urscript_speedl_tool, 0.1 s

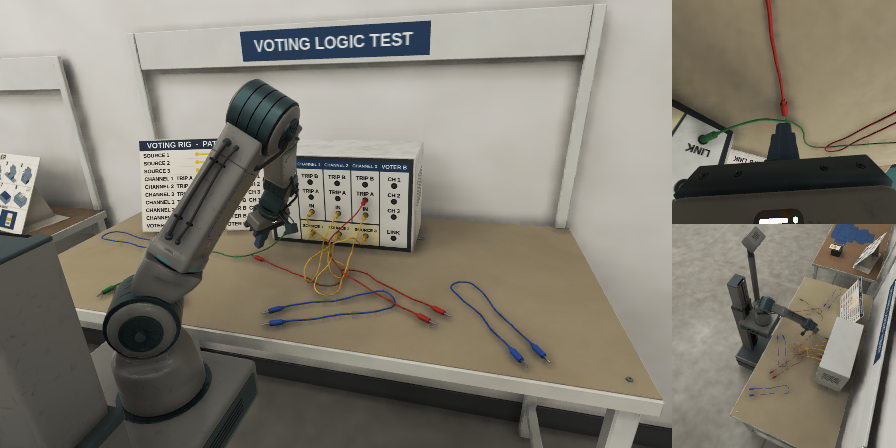R -232 488 1052, -38 86 32, -65 -1 -76, 0. Base. Camera 544, -2 39 92, 100 4 0

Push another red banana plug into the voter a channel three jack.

speedl(in_tool([0.028, 0.004, 0.062, -0.03, 0.01, -0.02]), a=5)
rq_move(254)
set_base([0.000, 0.000, 0.00])
